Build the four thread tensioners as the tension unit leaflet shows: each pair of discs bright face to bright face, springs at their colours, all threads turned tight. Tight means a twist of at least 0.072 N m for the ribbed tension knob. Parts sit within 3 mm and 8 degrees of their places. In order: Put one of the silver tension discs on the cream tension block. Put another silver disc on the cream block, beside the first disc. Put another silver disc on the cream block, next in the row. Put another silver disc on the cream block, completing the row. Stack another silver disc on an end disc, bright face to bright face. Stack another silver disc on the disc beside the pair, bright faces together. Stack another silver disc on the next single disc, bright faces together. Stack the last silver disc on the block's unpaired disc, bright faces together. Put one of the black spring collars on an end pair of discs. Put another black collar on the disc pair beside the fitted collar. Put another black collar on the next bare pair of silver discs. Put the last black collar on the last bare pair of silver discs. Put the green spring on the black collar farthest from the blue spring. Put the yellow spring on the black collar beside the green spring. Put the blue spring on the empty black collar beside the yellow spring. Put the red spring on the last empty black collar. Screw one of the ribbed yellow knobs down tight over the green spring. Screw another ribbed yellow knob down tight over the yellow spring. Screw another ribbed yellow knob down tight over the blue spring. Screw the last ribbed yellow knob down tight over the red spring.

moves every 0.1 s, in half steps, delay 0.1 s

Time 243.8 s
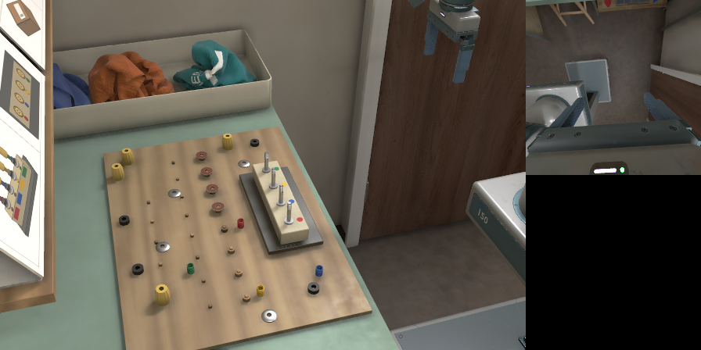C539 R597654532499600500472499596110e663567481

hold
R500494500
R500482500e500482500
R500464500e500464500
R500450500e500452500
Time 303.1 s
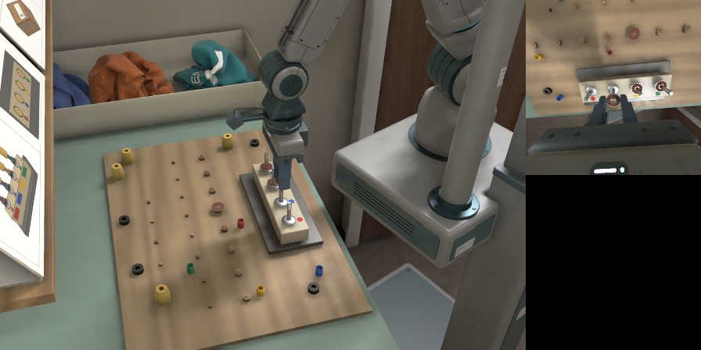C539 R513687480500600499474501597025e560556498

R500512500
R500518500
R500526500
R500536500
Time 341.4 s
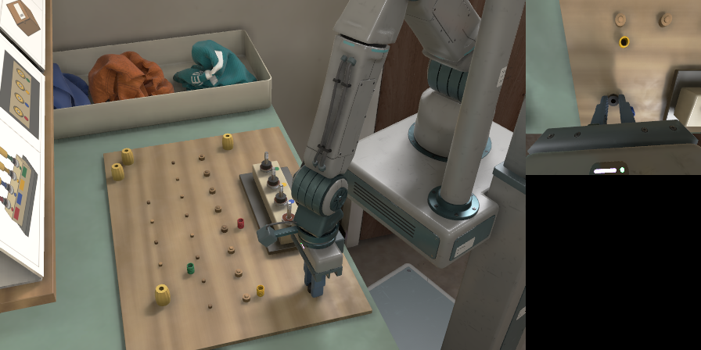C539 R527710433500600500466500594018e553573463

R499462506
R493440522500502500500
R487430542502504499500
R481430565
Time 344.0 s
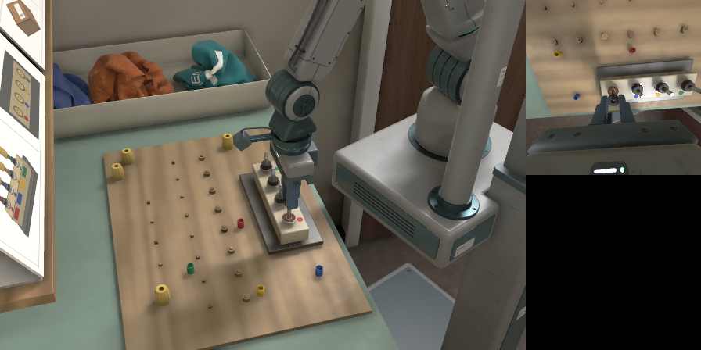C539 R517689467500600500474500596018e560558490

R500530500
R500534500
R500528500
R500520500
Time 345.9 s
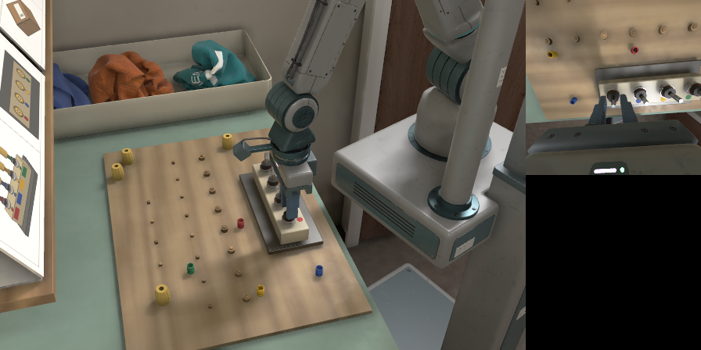C539 R516691467500600500474500596023e558558489

R463452481e516494502
R441480469e480514487
R419508460e447532475
R409526457e433546468
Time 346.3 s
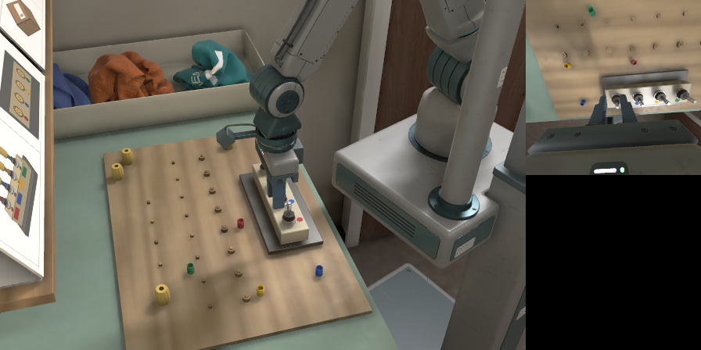C539 R506685462500600500474500596023e556560487

R408532455e429552465
R409532453e432556466
R407534454498500501500e435560467
R410534454
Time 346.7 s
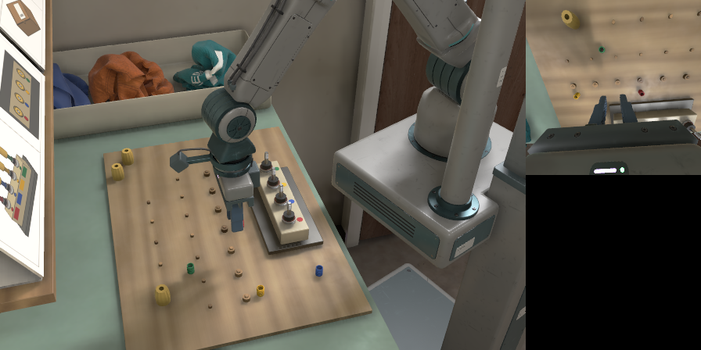C539 R487692452500600500474500596023e542571480

R417538459
R429540465
R451536477
R472530487
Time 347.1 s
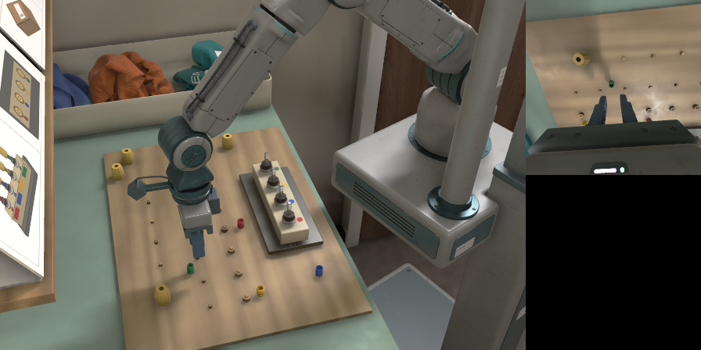C539 R473699445500600500474500596023e532584475

R491522494
R498514497
R500506500
hold
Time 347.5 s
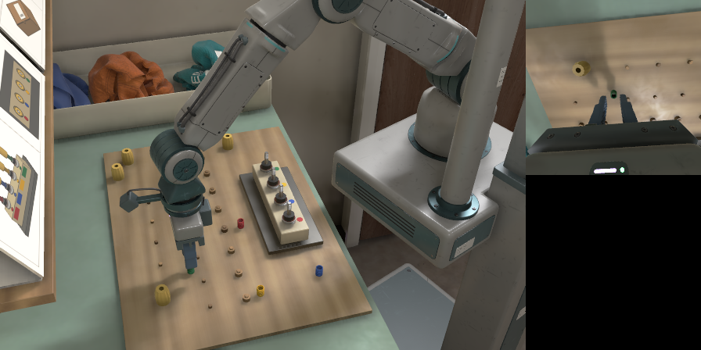C539 R471702444500600500473500596023e530587474

hold
hold
R500512500500502500500
R498524501
R500532500
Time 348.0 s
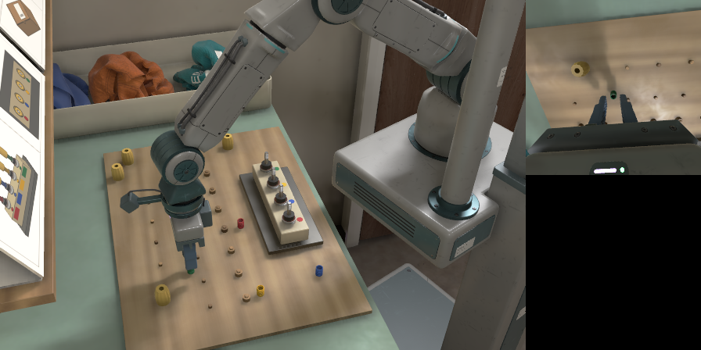C539 R471705444500600500474500597023e529588474

R501528502
R501518502
R501512502
R500506500
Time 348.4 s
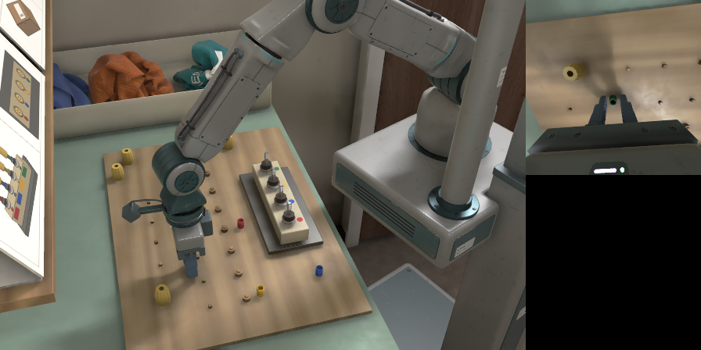C539 R471709444500600500474500597023e528590473

hold
hold
R500498500500500500484
hold
hold
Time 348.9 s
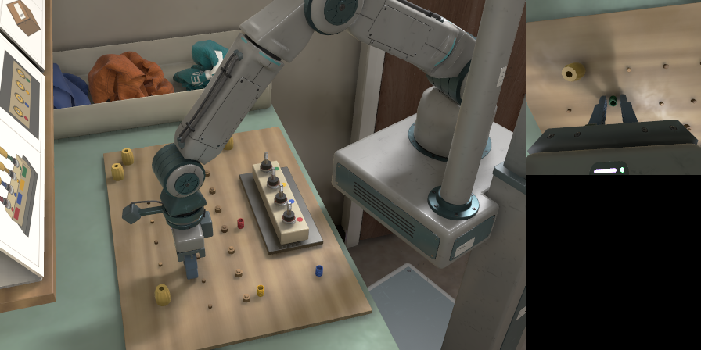C539 R471709444500600500474500597012e528591473

hold
hold
R500500500500500500495
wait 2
R501480502
R504458507
R517438529
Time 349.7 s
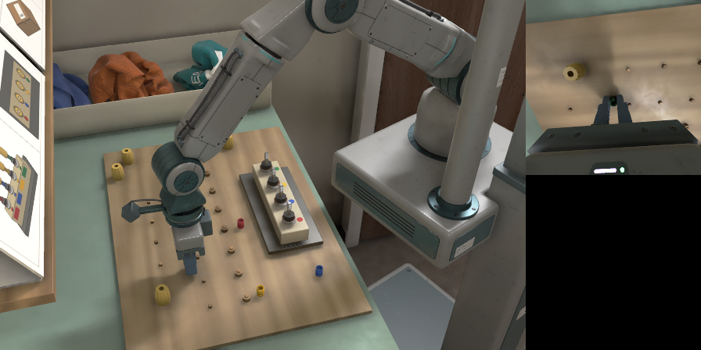C539 R471707444500600500474500597012e528590474

R533436557
R547446582
R555458593
R556466599
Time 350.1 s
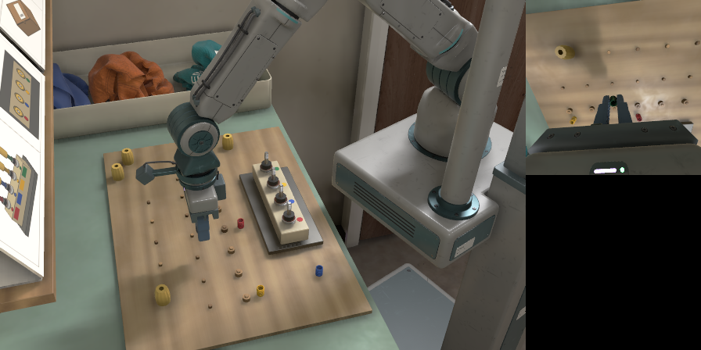C539 R478696457499600500474500597012e535578481

R557468601
R558468603
R557468601
R557468601
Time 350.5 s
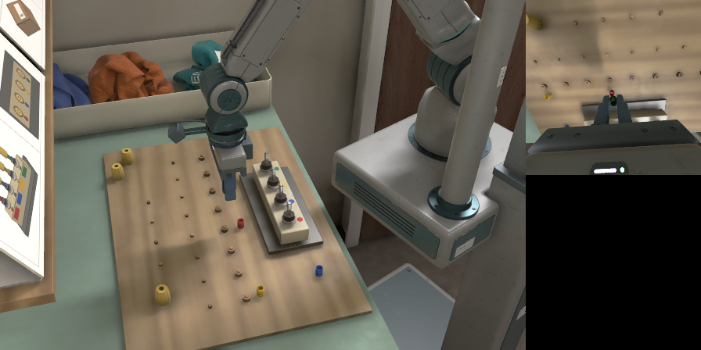C539 R491689480500600500474500597012e547564496

R557468601
R557472597
R551478588
R539490570
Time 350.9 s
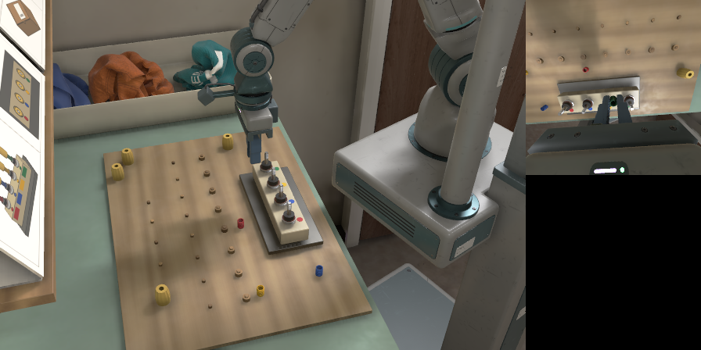C539 R501683497500600500474500597012e555558504

R528502549
R515512526
R508514512
R502512503
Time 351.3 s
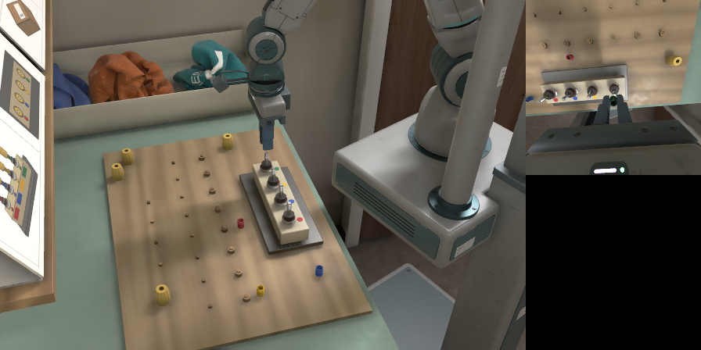C539 R506685506500600500474500597012e559556508

R501510502
hold
hold
hold
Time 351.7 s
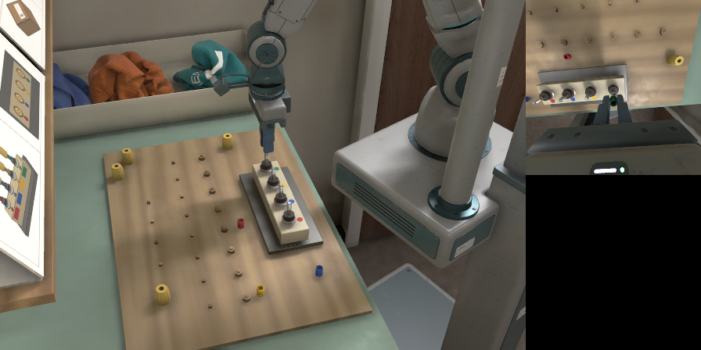C539 R506686506500600500474500597012e558556508

R500504500e497504495
R498508501e492504496
R498510501e491506497
R498512501e490506499
R500518500e486508500
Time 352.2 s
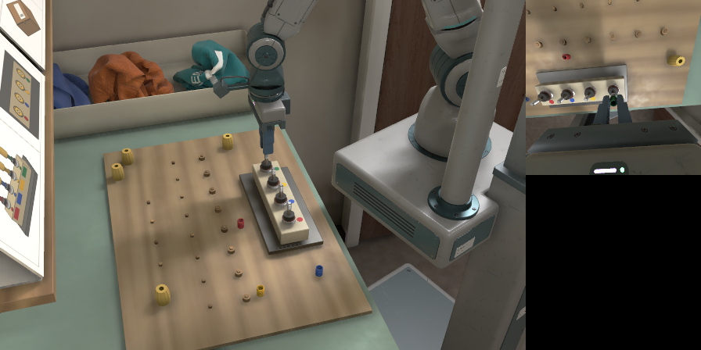C539 R506687507500600500474500597012e556557508

R502524499e480510499
R502528499e476512499
R500528500e478514500
R500518500e484510501
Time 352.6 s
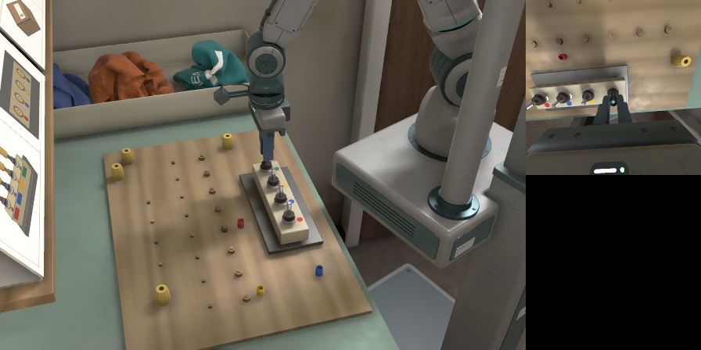C539 R506692506500600500474500597012e552560508

R500510500e493506500
Re497500499
hold
hold
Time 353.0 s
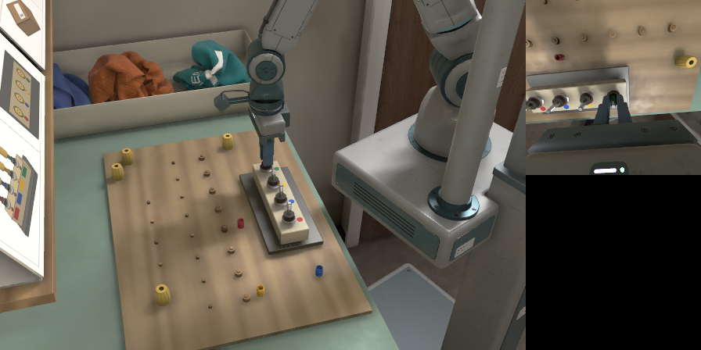C539 R506694506500600500474500597012e551560508

hold
hold
R500500500499500498510
R500500500499500498509
hold
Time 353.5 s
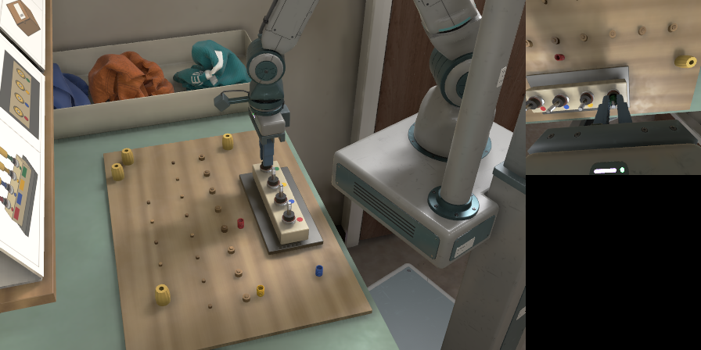C539 R506694506501600500474500597022e550561508

hold
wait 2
R500482500
R500460500501500502503
R499434491
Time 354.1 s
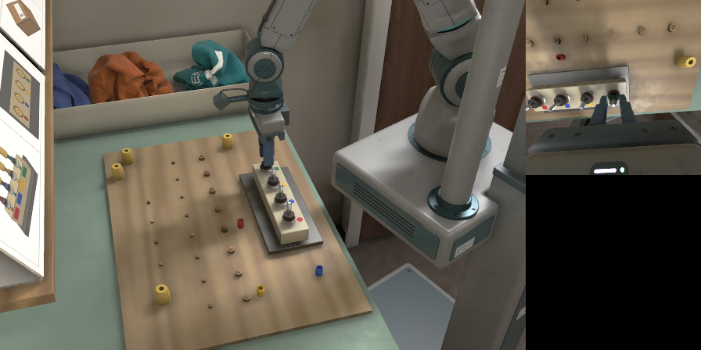C539 R506691506500600500474500597024e554559508

R500424478500500500500
R498438453
R498466432
R496498411
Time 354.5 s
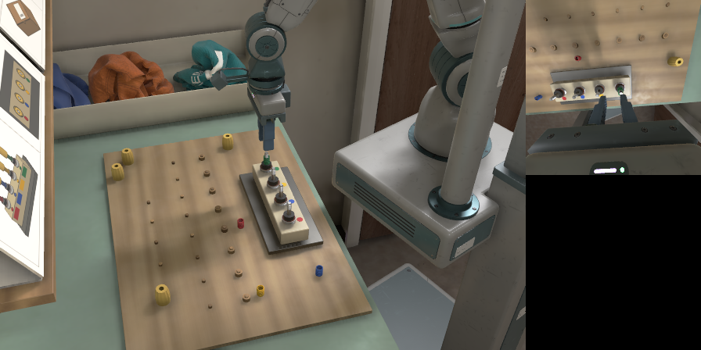C539 R506679498500600500474500597024e563554505

R496520400
R494530393
R496532392
R497530394
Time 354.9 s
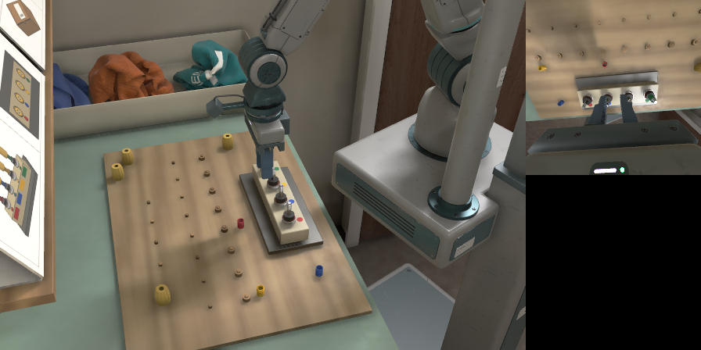C539 R505684477500600500474500597024e557558496

R497530394
R494530393e474530436
R496532392
R497532394
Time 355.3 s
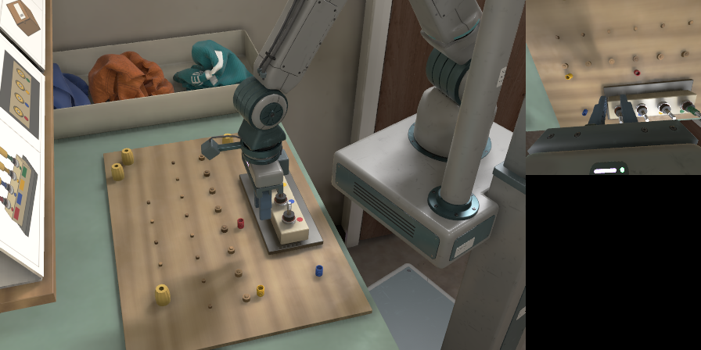C539 R504690455501600500474500597024e552564484

R496532397
R495534402
R497538413
R499536441
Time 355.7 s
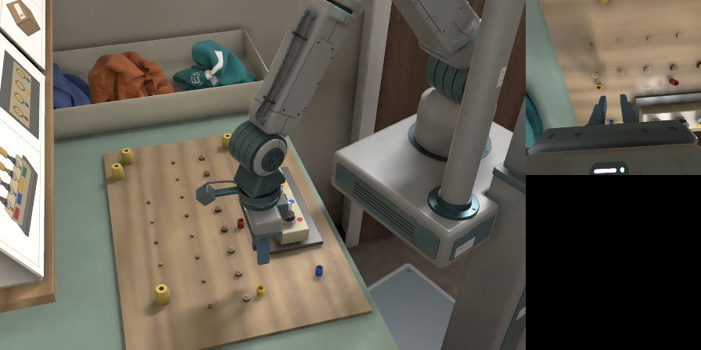C539 R503697435501600500474500597024e547572471

R500532467
R499522488
R499516496
hold
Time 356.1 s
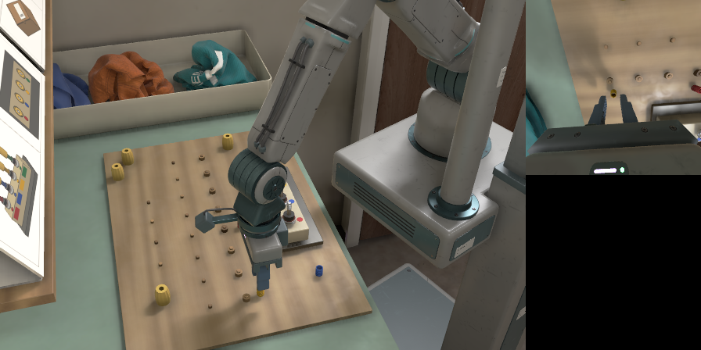C539 R503702431500600500474500597024e545576467

hold
hold
R501512502
R501524502
R499532503
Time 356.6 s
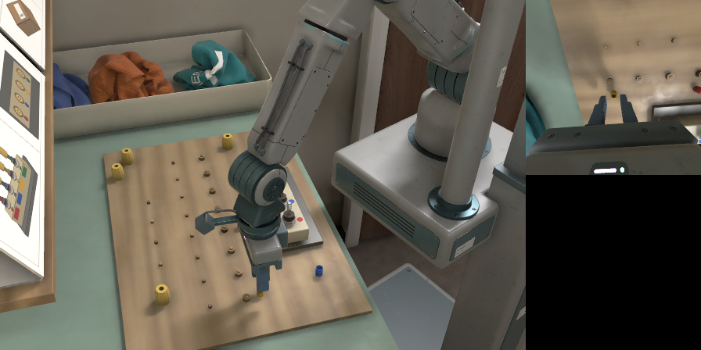C539 R503703431500600499474501597024e545576467

R498528501
R500520500
R500512500
hold
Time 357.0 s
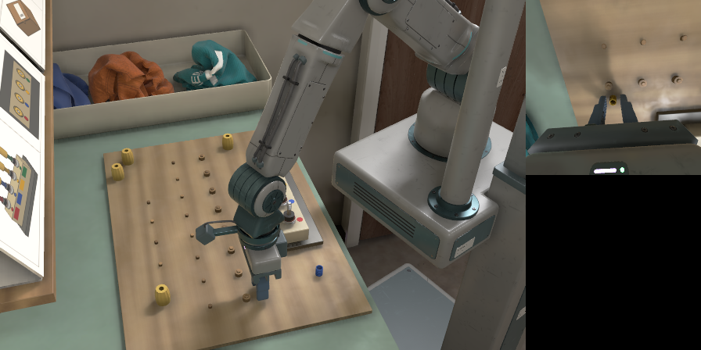C539 R503709431500600500474501597024e542580465

R501502502
hold
R502500499501500502483
hold
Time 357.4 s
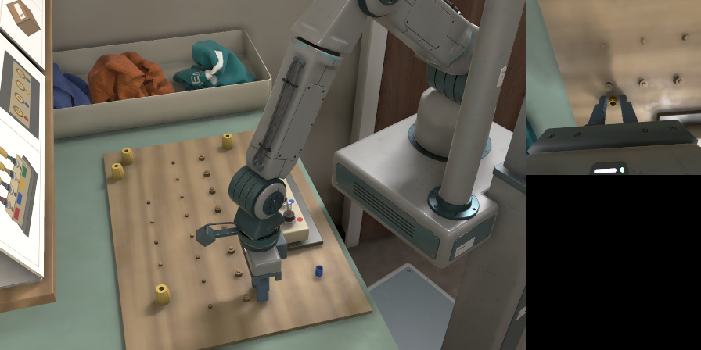C539 R503710431500600500474500597023e542580465

hold
hold
hold
hold
R499482503
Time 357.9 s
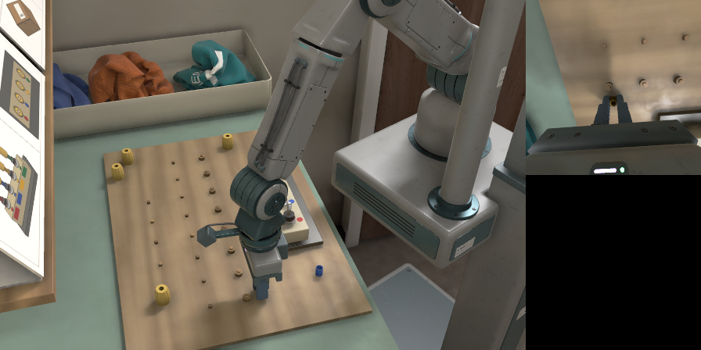C539 R503710431500600500474500597012e542580465

R500462507
R504442528
R506436553
R508442581
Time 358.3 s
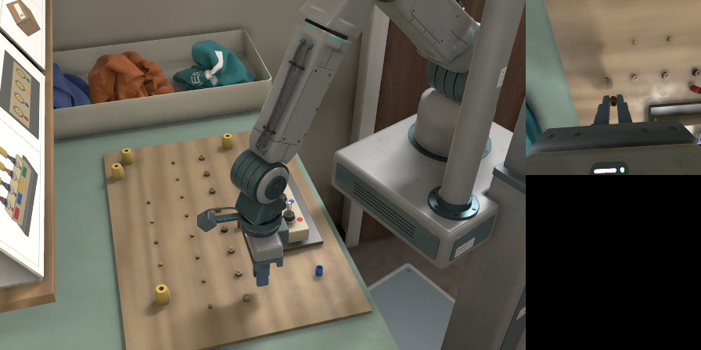C539 R503701435499600500474500597012e545576468

R511454596
R512464605
R512466605
R511466608
